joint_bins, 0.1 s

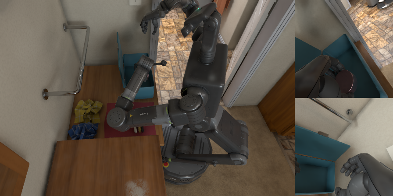R joints 114 65 -62 133 90 -103 66, 374 -239 358, -1 0 -100, 100 -2 -1, 36, tips 15 21 124, 21 72 126, 4 72 126, -13 73 121, -28 75 109. L joints 75 17 -70 124 55 -83 35, 351 -79 160, 0 1 -100, -46 89 1, 49, tips 15 -14 124, 21 -78 125, 4 -78 125, -12 -72 122, -28 -74 109. Torso joints 199. Base. Camera 117 704 1021, 15 -58 -80, -95 -30 3

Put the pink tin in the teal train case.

128 128 128 128 128 128 128 95 128 128 128 128 128 128 128 128 128 128 128 128 128 128 128 128 122 127 120 127 131 125 91 128 128 128 128 128 128 128 128 128 128 128 128 128 128 128 128 128 128 128
